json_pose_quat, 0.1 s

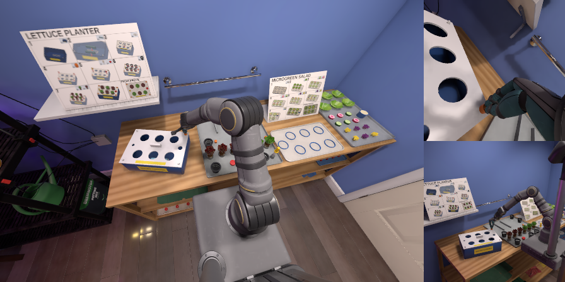R 549 174 886, -1 1 -100, 99 14 0, 0, tips 13 34 105, 20 42 105, 5 43 106. Base. Head -13 55. Camera 10 142 1521, 56 -13 -82, -23 -97 0
{"arm": {"position": [0.549, 0.174, 0.886], "rotation": [0.004, -0.654, -0.756, -0.001], "gripper": 0.000, "thumb": [0.013, 0.034, 0.105], "index": [0.020, 0.042, 0.105], "middle": [0.005, 0.043, 0.106]}, "base": [0.000, 0.000, 0.000], "head": [-0.231, 0.956]}

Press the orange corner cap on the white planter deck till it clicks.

{"arm": {"position": [0.548, 0.173, 0.875], "thumb": [0.014, 0.045, 0.101], "index": [0.018, 0.036, 0.103], "middle": [0.004, 0.037, 0.103]}}
